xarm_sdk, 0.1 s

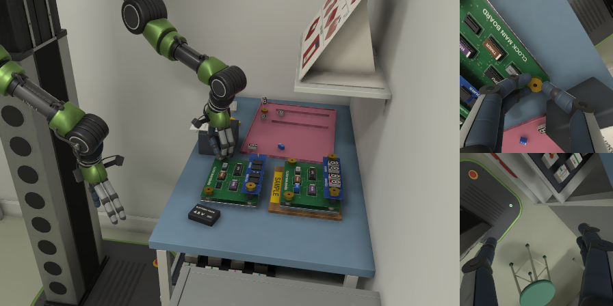R 147 -205 783, 26 -13 -96, 70 -65 28, 126, tips 0 -75 146, 12 74 147, -12 74 147. L 411 27 848, 11 -12 -99, -68 71 -16, 15, tips 0 17 145, 12 -16 146, -12 -15 146. Base. Camera 600 -1062 1503, -13 85 -51, 99 15 2
right.set_servo_cartesian([146.9, -205.1, 782.8, 163.8, -4.3, 48.4])
right.set_gripper_position(850)
right.move_thumb(0.0, -74.9, 145.6)
right.move_index(11.5, 73.7, 146.7)
right.move_middle(-11.5, 73.7, 146.7)
left.set_servo_cartesian([411.4, 27.2, 848.5, -170.9, -0.1, -136.4])
left.set_gripper_position(101)
left.move_thumb(0.0, 16.5, 144.7)
left.move_index(11.5, -16.2, 145.9)
left.move_middle(-11.5, -15.0, 146.3)
base.move(0.0, 0.0, 0.0)

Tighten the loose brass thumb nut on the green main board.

right.set_servo_cartesian([146.6, -205.0, 782.8, 163.8, -4.3, 48.4])
right.move_index(11.5, 73.6, 146.7)
right.move_middle(-11.5, 73.6, 146.7)
left.set_servo_cartesian([411.9, 26.5, 849.0, -171.0, -0.1, -136.6])
left.set_gripper_position(0)
left.move_thumb(0.0, 12.0, 142.7)
left.move_index(11.5, -12.7, 144.4)
left.move_middle(-11.5, -11.5, 144.8)
base.move(-0.1, 0.0, 0.0)
